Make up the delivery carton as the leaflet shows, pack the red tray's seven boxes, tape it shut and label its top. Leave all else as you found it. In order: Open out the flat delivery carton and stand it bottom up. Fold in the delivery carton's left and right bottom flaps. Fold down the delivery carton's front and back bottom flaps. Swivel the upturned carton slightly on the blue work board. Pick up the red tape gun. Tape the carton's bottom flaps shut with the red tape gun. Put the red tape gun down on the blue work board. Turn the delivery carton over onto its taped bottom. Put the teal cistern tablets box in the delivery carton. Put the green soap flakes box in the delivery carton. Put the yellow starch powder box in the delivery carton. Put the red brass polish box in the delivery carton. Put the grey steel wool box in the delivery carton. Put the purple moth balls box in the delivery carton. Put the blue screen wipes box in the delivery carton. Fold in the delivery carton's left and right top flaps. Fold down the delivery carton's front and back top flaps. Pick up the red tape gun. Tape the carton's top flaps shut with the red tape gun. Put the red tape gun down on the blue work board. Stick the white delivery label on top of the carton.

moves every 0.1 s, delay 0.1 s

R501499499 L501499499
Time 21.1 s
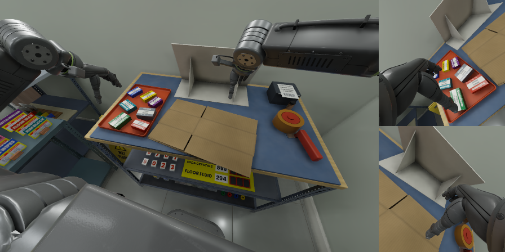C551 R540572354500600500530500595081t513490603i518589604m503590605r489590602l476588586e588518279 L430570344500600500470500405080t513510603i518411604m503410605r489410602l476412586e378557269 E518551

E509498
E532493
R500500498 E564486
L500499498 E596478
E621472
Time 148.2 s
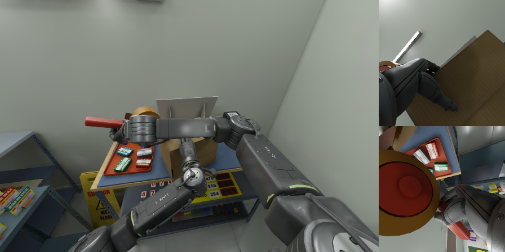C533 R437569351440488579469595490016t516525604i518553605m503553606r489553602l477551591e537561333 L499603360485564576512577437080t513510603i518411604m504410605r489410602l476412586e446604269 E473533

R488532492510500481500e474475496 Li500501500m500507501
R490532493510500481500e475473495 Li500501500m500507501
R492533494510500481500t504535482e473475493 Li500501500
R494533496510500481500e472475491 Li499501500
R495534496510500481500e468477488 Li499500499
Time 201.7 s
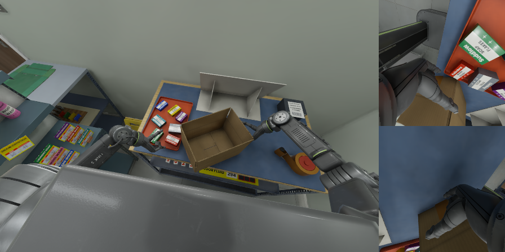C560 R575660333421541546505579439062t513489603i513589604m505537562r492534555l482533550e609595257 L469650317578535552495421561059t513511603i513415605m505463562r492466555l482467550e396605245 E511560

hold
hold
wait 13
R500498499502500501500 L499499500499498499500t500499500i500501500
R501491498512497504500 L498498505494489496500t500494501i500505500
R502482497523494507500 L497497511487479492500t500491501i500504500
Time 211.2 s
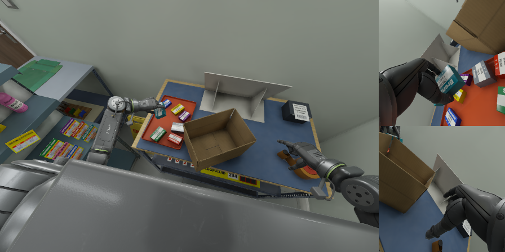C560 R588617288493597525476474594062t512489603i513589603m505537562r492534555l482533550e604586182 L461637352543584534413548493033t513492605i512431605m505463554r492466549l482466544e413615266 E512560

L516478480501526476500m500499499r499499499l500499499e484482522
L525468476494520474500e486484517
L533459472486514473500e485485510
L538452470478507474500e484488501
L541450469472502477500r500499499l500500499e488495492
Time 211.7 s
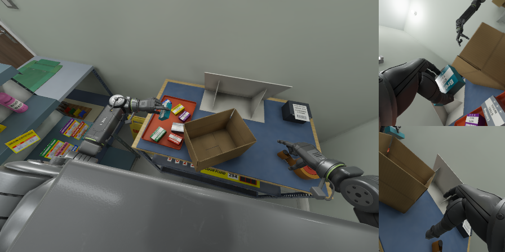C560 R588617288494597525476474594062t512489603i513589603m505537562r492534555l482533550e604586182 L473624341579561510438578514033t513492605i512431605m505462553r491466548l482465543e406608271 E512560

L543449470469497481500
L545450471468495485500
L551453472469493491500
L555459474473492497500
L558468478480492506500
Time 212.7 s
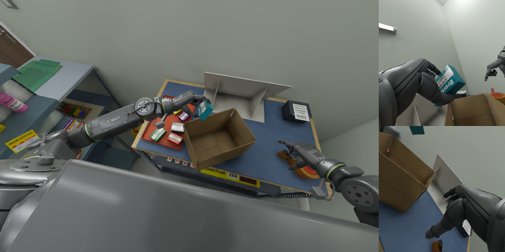C560 R588617288494597525476474594062t512489603i513589603m505537562r492534555l482533550e603586182 L515595323583555493448573456033t512492605i512431605m505462553r491465547l482465543e398588290 E512560

L517502498503498512500
L517504500504498514500
L524509501507499520500
L532515502509500527500
L537524503512500533500
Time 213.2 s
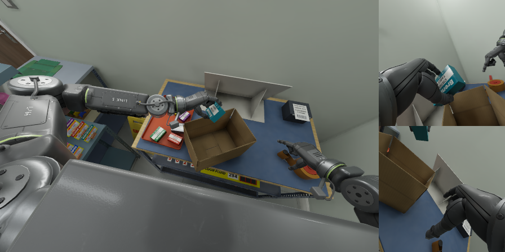C560 R588616288494597525476474594062t512489603i513589603m505537562r492534555l482533550e604586182 L526598322570571498435563458033t512492605i512431605m505462553r491465547l482465543e413555315 E512560

L538532504513499535500
L528526503511499527500e586440513
L514513501e550467503
hold
hold
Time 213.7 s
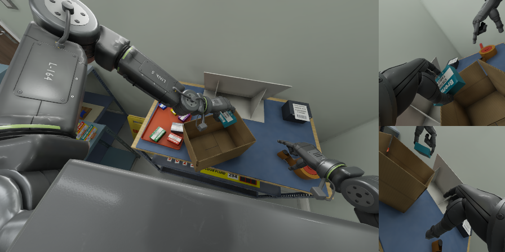C560 R588617288493597525476474594062t512489603i513589603m505537562r492534555l482533550e602586181 L536609324538592510415539465033t512492605i512431605m505462553r491465547l482465543e440532322 E512560

hold
hold
hold
hold
hold
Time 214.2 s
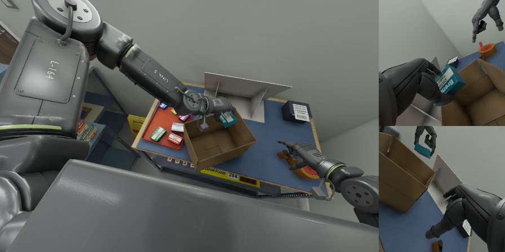C560 R588617288493597525476474594062t512489603i513589603m505537562r492534555l482533550e603586181 L537609324538592510415539465033t512492605i512431605m505462553r491465547l482465543e442532322 E512560

L498499499
hold
hold
hold
hold
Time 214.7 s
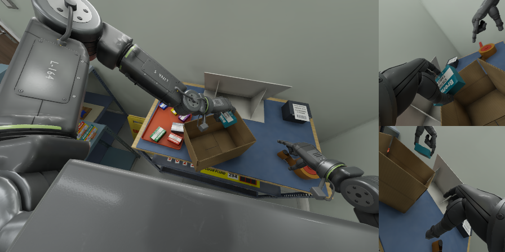C560 R588617288493597525476474594062t512489603i513589603m505537562r492534555l482533550e603586181 L537609324538592509415539465033t512492605i512431605m505462553r491465547l482465543e442532322 E512560

L512522500504500510500
L524545501508500520500e566503500
L530563501509500523500e572523500
L527569500508500520500e555547500
Re501499500 L519573499506500515500e535565500
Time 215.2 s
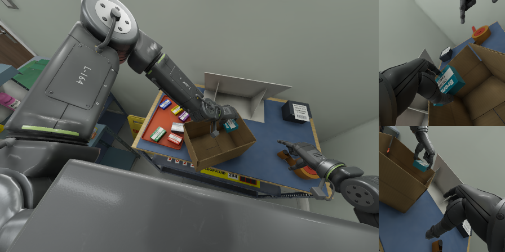C560 R588617288493597525476474594062t512489603i513589603m505537562r492534555l482533550e602586182 L545629326516597518408521468033t512492605i512431605m505462553r491465547l482465543e463539323 E512560

L511574498504500511500e517577497
L505575498503500507500e502586492
L502573498502500504500e494588485
L500561498e492574482
L499545498e492554483
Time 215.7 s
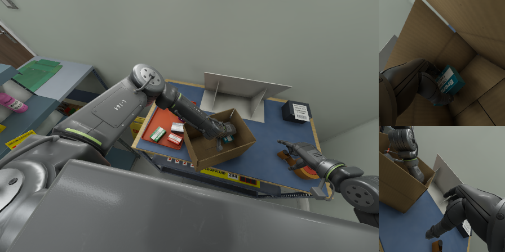C560 R588617288494597525476474594062t512489603i513589603m505537562r492534555l482533550e603586181 L549658326505598521406511469033t512492605i512431605m505462553r491465547l482465543e467568321 E512560

L498529498e494535487
L498518499t499490499i501509499r500499500e495524490
Lt500497500i501503500
L498503500t500501500i500499500r500501500
Li500499500r500501500
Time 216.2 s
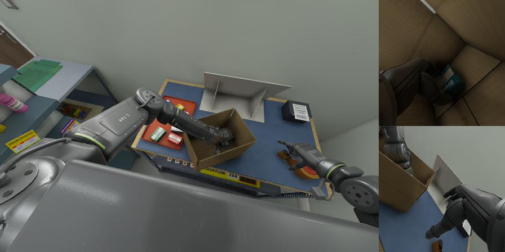C560 R588617288493597525476474594062t512489603i513589603m505537562r492534555l482533550e603586182 L549669326504598522406511469035t512493604i513430605m505462553r492464547l482465542e464584315 E512560

Lt500502500i499498500
Lt500503500
Lt501506500i500494500m500500501r500500501l500500501
Lt500504500m500501505r500502502l500501503
Lt500502500m500500505r500501505l501502504
Lm500500505l501501504
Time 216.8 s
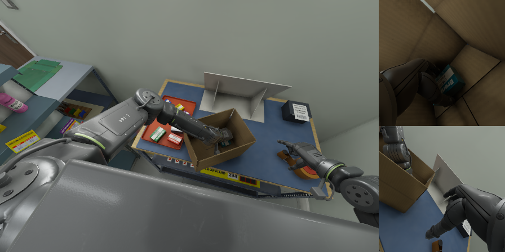C560 R588617288493597525476474594062t512489603i513589603m505537562r492534555l482533550e603586182 L549670326504598522406511469043t512499605i512423606m505463556r492466549l481466544e464585315 E512560

Lm500500505r500500503l500500502
Lm500501504r500500502l500500501
Lr500500502l500500501
hold
Lr500500502l500500501
Ll500500501
Ll500500501
hold
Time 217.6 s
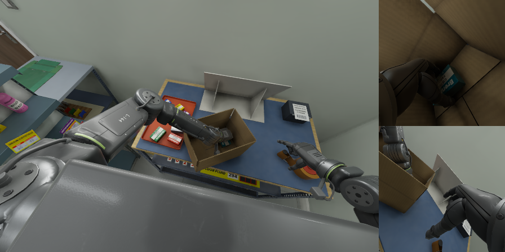C560 R588617288493597525476474594062t512489603i513589603m505537562r492534555l482533550e603586182 L549669326504598522406511469043t512499605i512423605m505464562r492467555l482467550e464585315 E512560

Ll501501501
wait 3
L499487499e495496503
L498473499499501499500e488489508
L491457496495506495500
L484447494491511492500
L484438494491509494500
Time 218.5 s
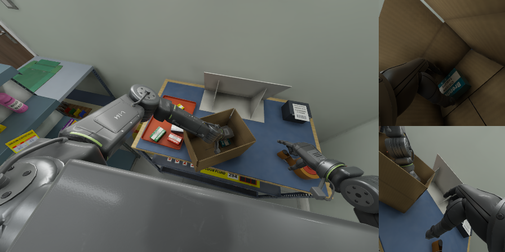C560 R588617288493597525476474594062t512489603i513589603m505537562r492534555l482533550e603586182 L547659325508598518405513472043t512499605i512423605m505464562r492467555l482468550e456577320 E512560

L489432496495503500500e487437518
L497429499501495507500e504436513
L504429502506491511500e517439507
Re501499501 L511430503507492507500e516446503
L514434503507496501500
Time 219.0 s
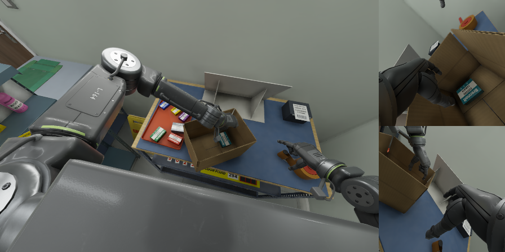C560 R588617288493597525476474594062t512489603i513589603m505537562r492534555l482533550e603585181 L545632324506599516405510472043t512499605i512423605m505464562r492467555l482468550e454556324 E512560

L509454502
hold
hold
L499499499
hold
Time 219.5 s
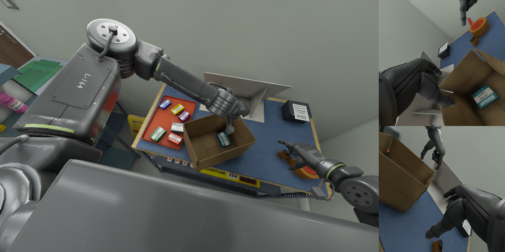C560 R588617288493597525476474594062t512489603i513589603m505537562r492534555l482533550e603585182 L549614326504598522406511469043t512499605i512423605m505464562r492467555l482468550e456544325 E512560

hold
hold
hold
hold
hold
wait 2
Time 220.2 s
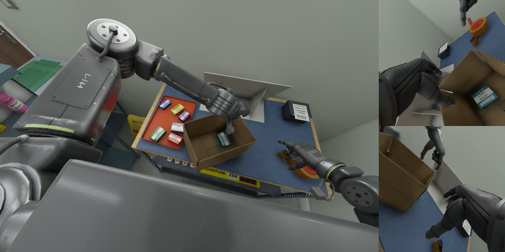C560 R588617288493597525476474594062t512489603i513589603m505537562r492534555l482533550e603585182 L549614325504598522406511469043t512499605i512423605m505464562r492467555l482468550e456545324 E512560

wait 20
L475490505498504508500t500502500i500498500
L451483510496508515500
L434480515495512519500e465443490
L430485515495513518500e464450487
L432493517495514516500
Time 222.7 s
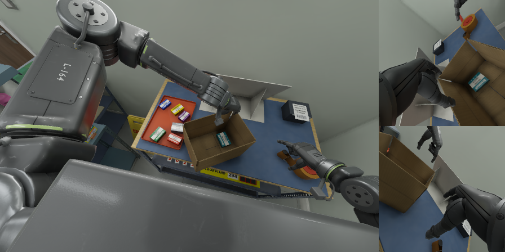C560 R588617288493597525476474594062t512489603i513589603m505537562r492534555l482533550e603585181 L532610329490598518402493479046t512501605i512421605m505464562r492467555l482468550e445528322 E512560

L435502518496514514500
L437514519496515511500e452514496
L436525520496517508500
L435534519496518505500
L434538516496518503500e450543490
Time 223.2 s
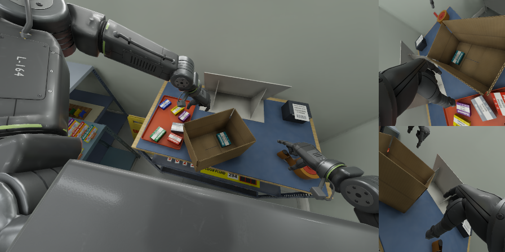C560 R588617288493597525476474594062t512489603i513589603m505537562r492534555l482533550e603585182 L503615337477596516403476503046t512501605i512421605m505464562r492467555l482468550e424533319 E512560

L434539510498519501500
L433539504499520499500
L433537495500521496500
L434537487501522494500
L439542483502520493500
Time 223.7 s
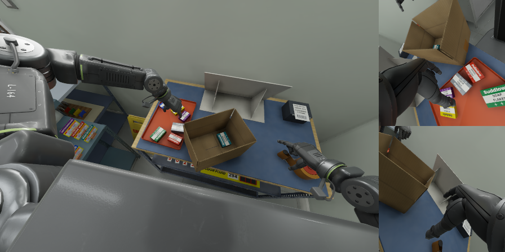C560 R588617288493597525476474594062t512489603i513589603m505537562r492534555l482533550e604585181 L474632339484597519408478533046t512501605i512421605m505464562r492467555l482468550e402550308 E512560

L446549482503518493500e472527473
L460559485502513495500e489529486
L474563490502509497500e502530497
L487546495501505499500
L495522498
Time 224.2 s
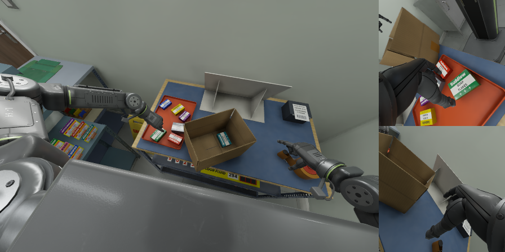C560 R588617288494597525476474594062t512489603i513589603m505537562r492534555l482533550e604585182 L455657334497597524416485552046t512501605i512421605m505464562r492467555l482468550e397563301 E512560

L499505499
hold
hold
hold
hold
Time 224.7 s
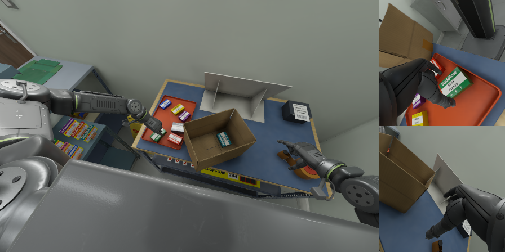C560 R588616288494597525476474594062t512489603i513589603m505537562r492534555l482533550e604585182 L454660333497597524416485553046t512501605i512421605m505464562r492467555l482468550e397563301 E512560

L501499500
L501499500
hold
hold
hold
hold
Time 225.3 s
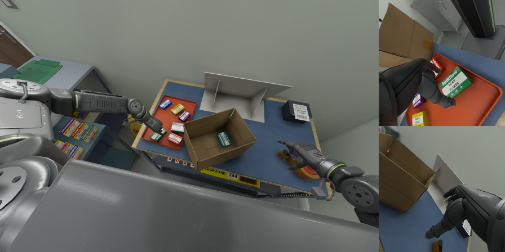C560 R588616288494597525476474594062t512489603i513589603m505537562r492534555l482533550e604585182 L454660334497597524416485553046t512501605i512421605m505464562r492467555l482468550e397563301 E512560

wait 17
L500500499
L501506498
L501513496500501500500
L501517496
L500518498t500498500i500502500
L500518499t500495500i500504500
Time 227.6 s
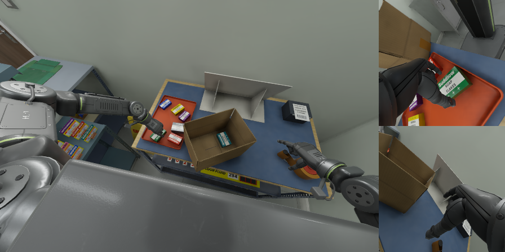C560 R588616288494597525476474594062t512489603i513589603m505537562r492534555l482533550e604585182 L455665333498597524417485554045t512500605i512421605m505464562r492467555l482468550e399567302 E512560

L500517499i500504500
L500512499t500496500i500504500
Lt500496500i500504500
Li500504500
Lt500497500i500504500
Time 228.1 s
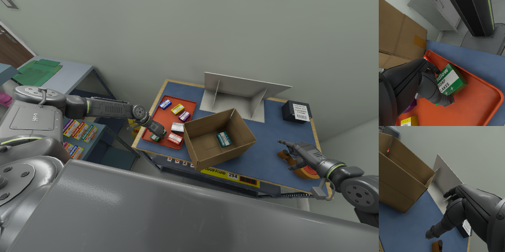C560 R588616288493597525476474594062t512489603i513589603m505537562r492534555l482533550e604585182 L455670333498597524417485553035t512494604i512428605m505464562r492467555l482468550e400570303 E512560

Lt500496500i500504500
L499498499t501497500
L499493499t501493500i501508500m500500498r500499498l500499499
L500485499t501489499i501512499m500500497r500500497l500500498
L502464498500499500500e490476498
L505443498499498501500t500487499i501513499m500500497r500500498l501500498e486465496
L511429497497496502500r500500498l501499498e486460495
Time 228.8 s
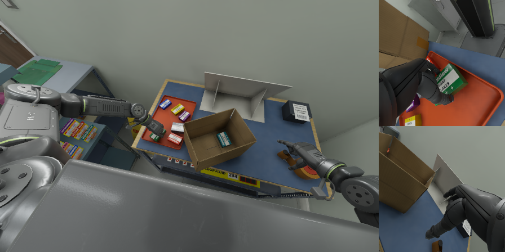C560 R588616288494597525476474594062t512489603i513589603m505537562r492534555l482533550e604585181 L455664333497597524417485553033t513493604i513430605m505464559r492466553l482467548e398566302 E512560

L517426496494494504500m500500497r500500498e491463497
L525429494491490507500r500500498l500500498e501465505
L533432493489487509500
L543438491486484511500m500500498r500500498l500500498
L550443489484481513500
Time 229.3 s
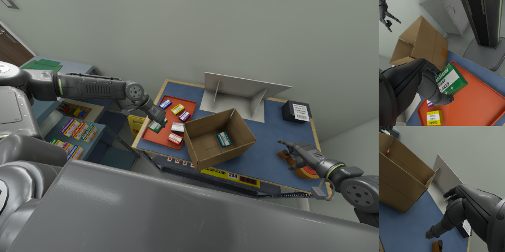C560 R588617288494597525476474594062t512489603i513589603m505537562r492534555l482533550e604585182 L465631331486598512411482543033t512493604i513430605m505464556r492466550l482467545e398547304 E512560

L556450485483479516500e549467533
L559457480483478518500m500499498r500499499l500499499e560465533
L562468474484478521500
L564479470487477523500
L566489470494477519500e580479519
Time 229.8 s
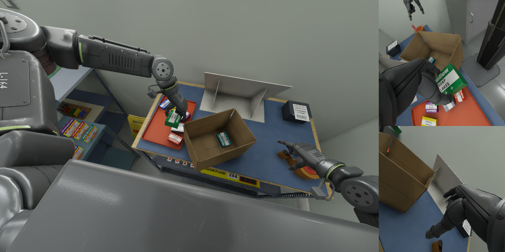C560 R588617288494597525476474594062t512489603i513589603m505537562r492534555l482533550e604585181 L487612323464592482408468522034t512493604i513430605m505463553r492466548l482466544e418535316 E512560

L567496474503478513500r499499499l500499499e575476509
L560500484515482502500
L551503495524486493500
L539509503527490487500e534477492
L529514505525494485500e523491496
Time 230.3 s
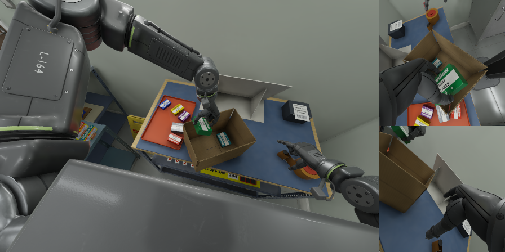C560 R588617288493597525476474594062t512489603i513589603m505537562r492534555l482533550e603585181 L517610315459589480411456486034t512493604i513430605m505462553r491465547l482465543e451521319 E512560

L517512504517497488500
L508506502
hold
hold
hold
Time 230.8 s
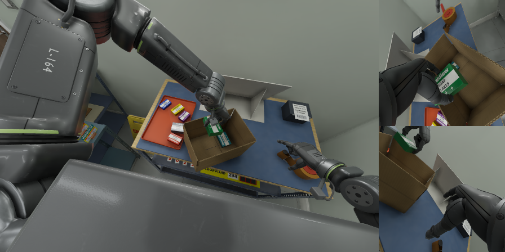C560 R588617288493597525476474594062t512489603i513589603m505537562r492534555l482533550e603585181 L524614317470595497408470476034t512493604i513430605m505462553r491465547l482465543e455521319 E512560

hold
hold
L497500499
hold
L497500498
hold
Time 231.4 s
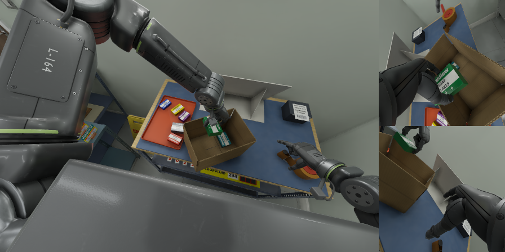C560 R588617288493597525476474594062t512489603i513589603m505537562r492534555l482533550e603585182 L524614317470595497408470476034t512493604i513430605m505462553r491465547l482465543e455521319 E512560

hold
hold
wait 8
L504515501505499498500e503517506
L509532503510498495500t502487499r500499500e503541513
L511551503511498493500e499570517
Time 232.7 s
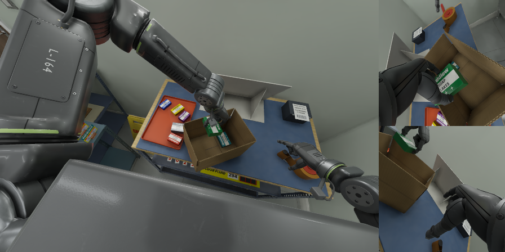C560 R588617288493597525476474594062t512489603i513589603m505537562r492534555l482533550e603585182 L525617318471596499407472474034t512493604i513430605m505462553r491465547l482465543e456527321 E512560

L511562503511498493500e493590515
L508570502509498495500e493595506
L505572501507499496500e495587497
L502574500e496583488
L500572499503500498500e497573483
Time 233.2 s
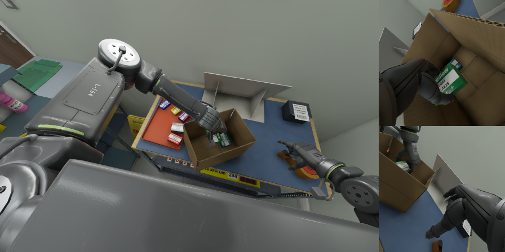C560 R588617288493597525476474594062t512489603i513589603m505537562r492534555l482533550e603585181 L529646319478597512406483469034t513492604i513430605m505462553r491464547l482465543e454565323 E512560

L499560498e497559482
L498544498e498544484
L498528499e498528488
L498518500t500491499i501510499
Lt500497500i500503500
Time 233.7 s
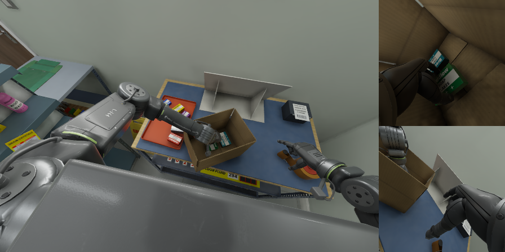C560 R588617288493597525476474594062t512489603i513589603m505537562r492534555l482533550e603585182 L530668319479597513406484469034t513492604i513430605m505462553r491464547l482465543e453583317 E512560

L499503499t500501500i500499500
Lt500501500i500499500
Lt500502500i500498500
Lt500502500i500498500
Lt500505500i500495500m500500501r500501501l500501501
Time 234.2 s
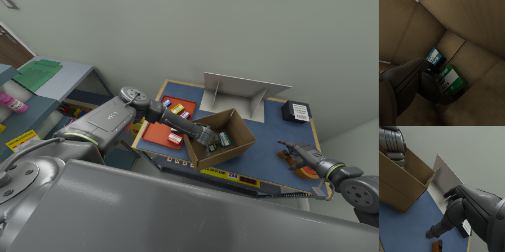C560 R588617288493597525476474594062t512489603i513589603m505537562r492534555l482533550e603585182 L530670319479597513406484469037t513495604i513427605m505462553r491464547l482465543e453584317 E512560

Lm500501505r500501504
Lm500500505r500501503l500502504
Lt500501500m500500505r500502503l500501503
Lm500500505r500501504l501501505
hold
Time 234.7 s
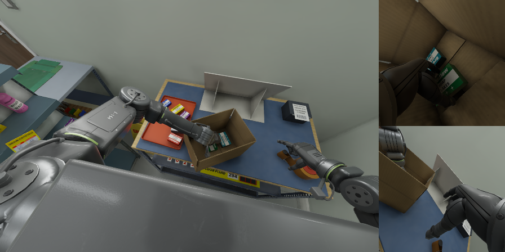C560 R588617288493597525476474594062t512489603i513589603m505537562r492534555l482533550e603585182 L530670319479597513406484469044t513499604i513423605m505463559r491466551l481467546e453584317 E512560

Lr500499503l501500503
Lm500500501r500500502
Lm500500501l500500501
hold
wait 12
L499487499
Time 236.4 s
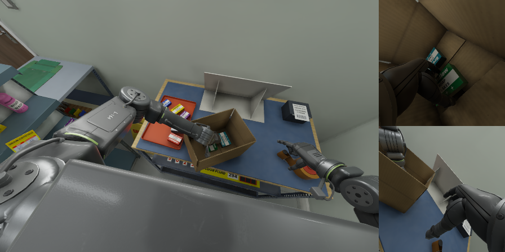C560 R588617288493597525476474594062t512489603i513589603m505537562r492534555l482533550e603585182 L530670319479597513406484469043t513499604i513423605m505463562r492466555l482467550e453584317 E512560

L499472500
L499451500500499500500
L498436501e490459516
L497426502500497500500e489453516
L496424504499496500500t500499500e489452513
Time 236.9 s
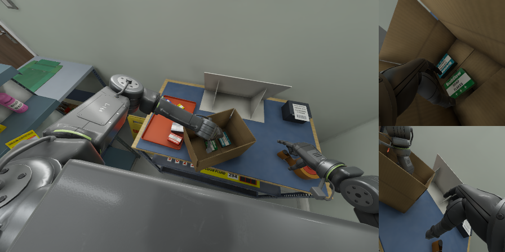C560 R588617288493597525476474594062t512489603i513589603m505537562r492534555l482533550e603585182 L529648320479597513407485467043t513499604i513423605m505463562r492466555l482467550e449571322 E512560

L494424508499493500500t500494501i500505501m500500499e486452510
L491426513498489499500t500498500i500501500m500501500e486455506
L485436522497481499500t500496500i500504500m500500499e481462503
L480449532497473498500t500493500i500507500m500500498r500500498l500500498e480473500
Re498503501 L475473540496468497500t500502500i500498500m500500501r500500501l501500500e479487498
